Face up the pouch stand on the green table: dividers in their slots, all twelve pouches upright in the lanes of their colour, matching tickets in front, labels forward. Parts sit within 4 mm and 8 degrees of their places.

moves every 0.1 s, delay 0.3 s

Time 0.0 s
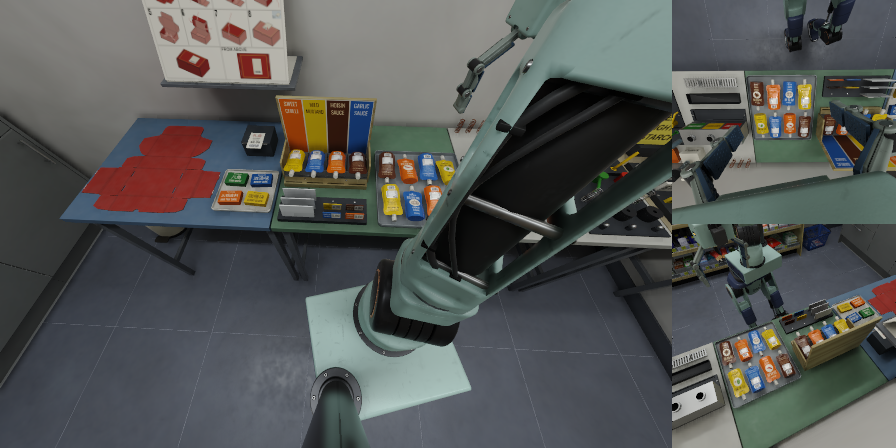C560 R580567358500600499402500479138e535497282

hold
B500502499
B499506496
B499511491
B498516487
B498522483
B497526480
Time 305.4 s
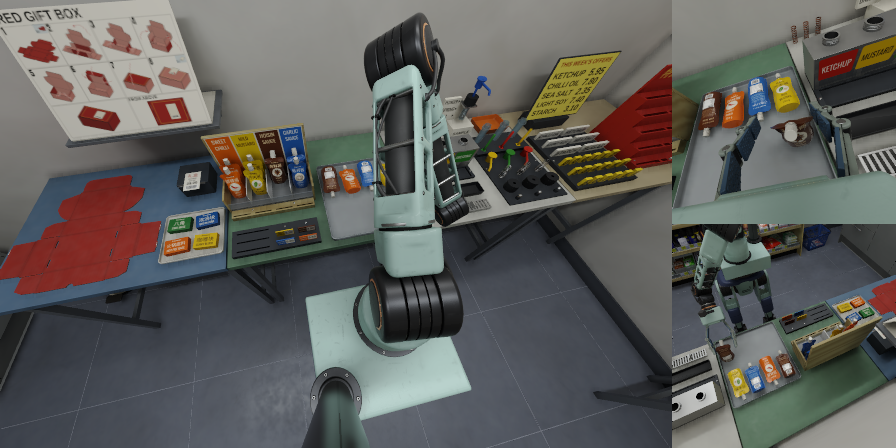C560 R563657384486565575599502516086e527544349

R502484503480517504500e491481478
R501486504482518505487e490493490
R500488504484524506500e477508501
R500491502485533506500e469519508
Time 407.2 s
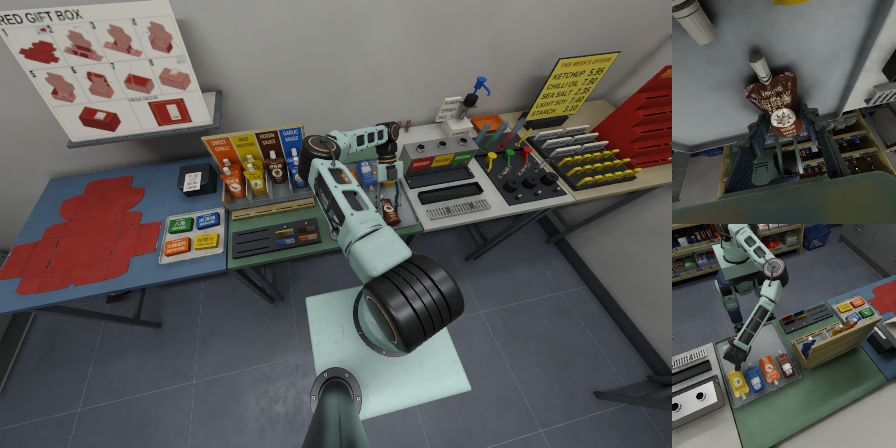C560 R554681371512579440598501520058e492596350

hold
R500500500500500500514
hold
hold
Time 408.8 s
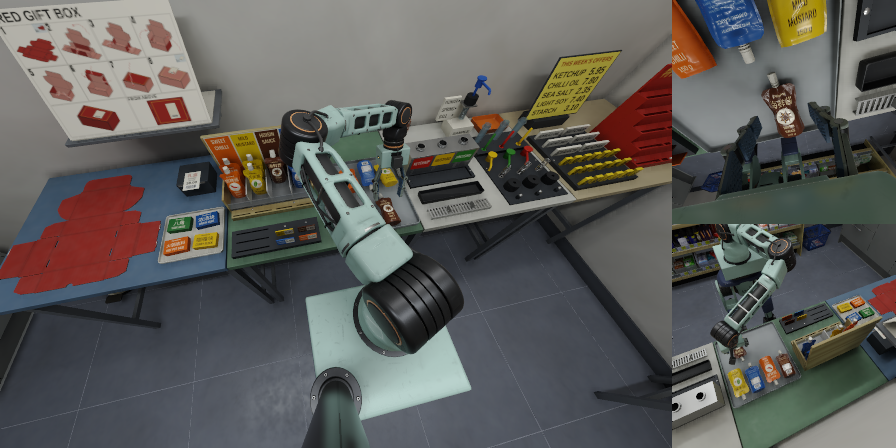C560 R551668383505595471598501521083e485579347

hold
R500500500
hold
hold
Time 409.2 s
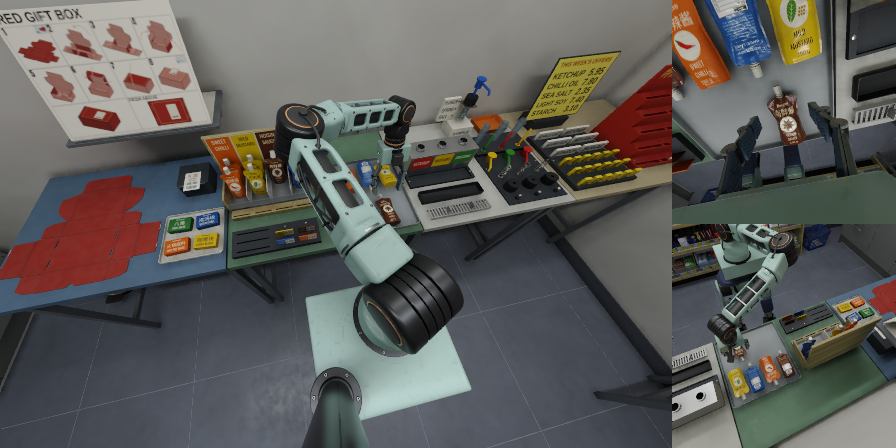C560 R551666387504598479598501521083e483575346

R500505498
R500510496500499500500
R500517494
R499522492500499500500
R499524494
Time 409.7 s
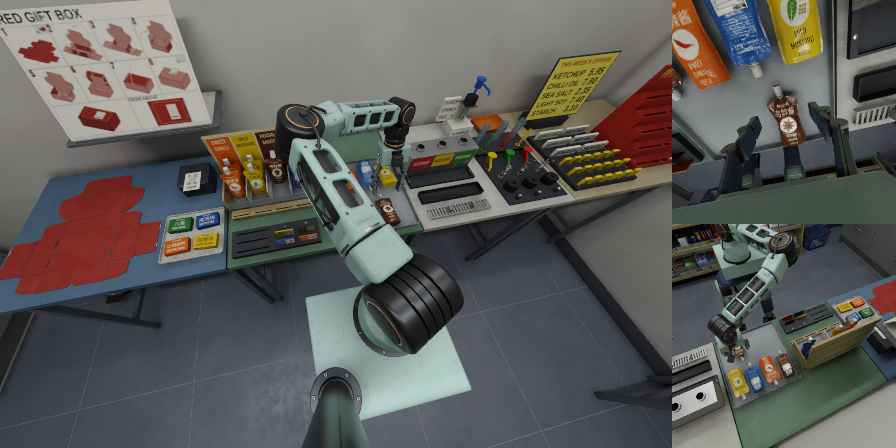C560 R551668386504598479598501521082e483575346

R500521497
R500517499
R500512500
R500508500
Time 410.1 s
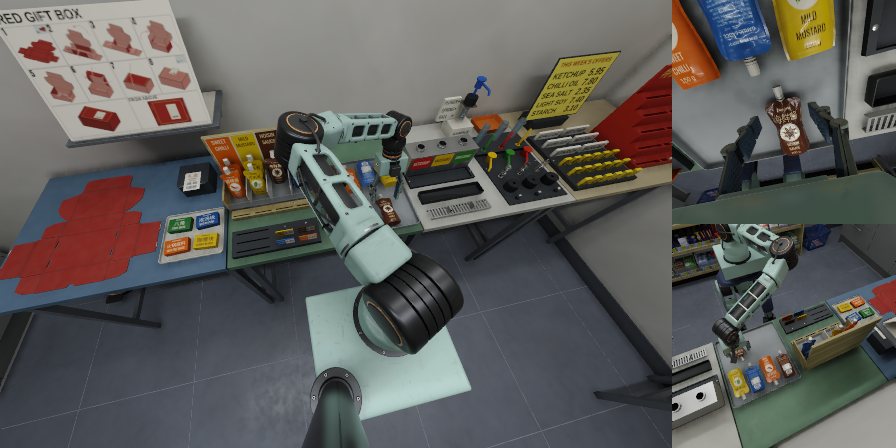C560 R550677383504598479597501522082e483579346

R500504500
hold
hold
R500500500500500500473
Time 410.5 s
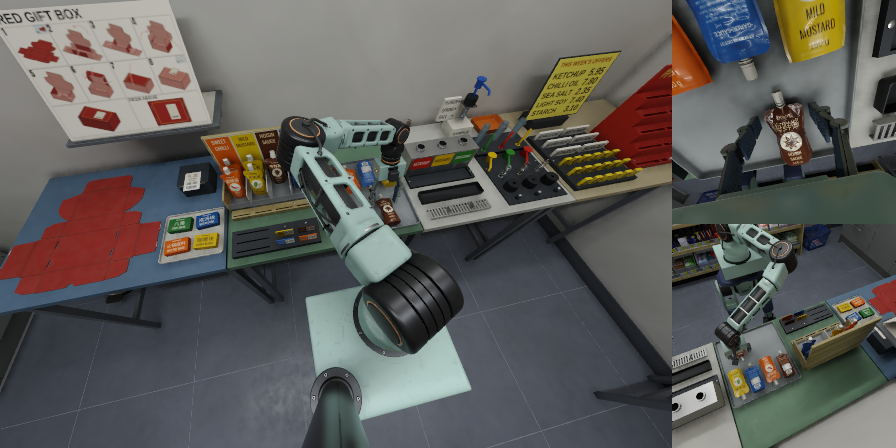C560 R550682383504598479597501522083e483582346

hold
hold
hold
hold
hold
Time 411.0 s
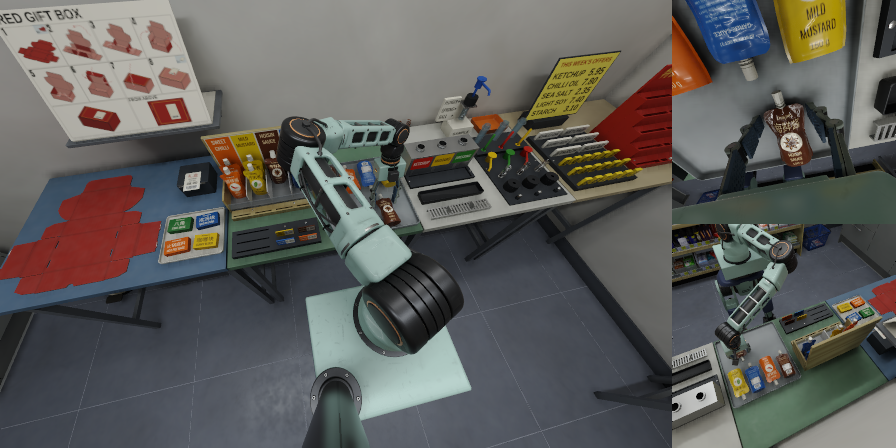C560 R550682383504598479597501522069e483582346

hold
hold
R500500500500500500497
Re498505499
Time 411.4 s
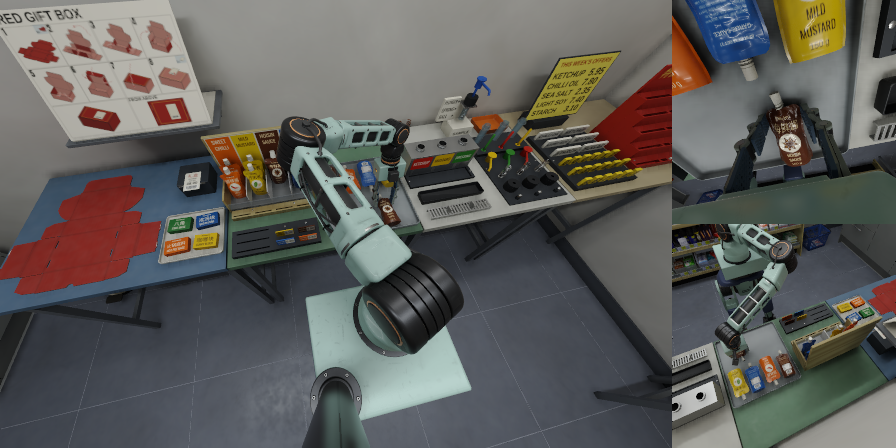C560 R550682383504598479597501522056e483582346

hold
hold
hold
R500500500500500500496
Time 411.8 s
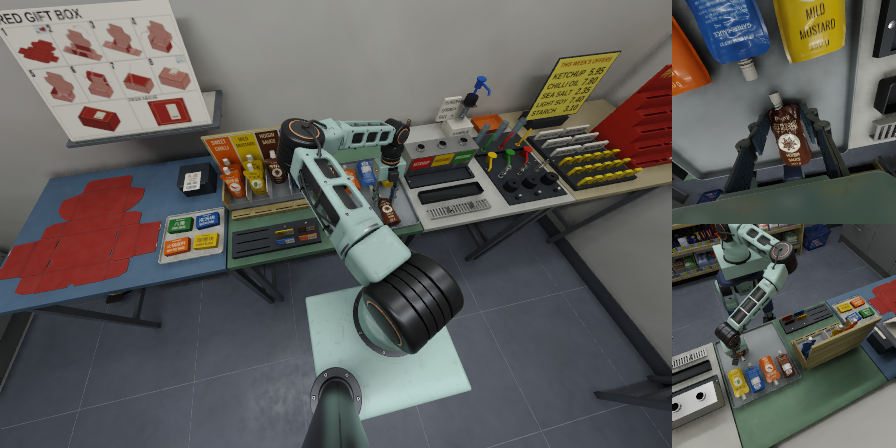C560 R550682383504598479597501522053e483583346

hold
hold
R500500500500500500497
hold
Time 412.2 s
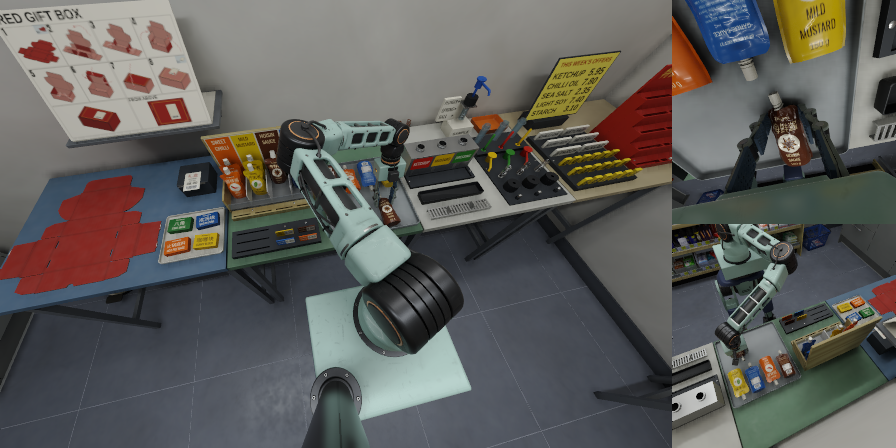C560 R550682383504598479597501522049e483583346

hold
hold
hold
hold
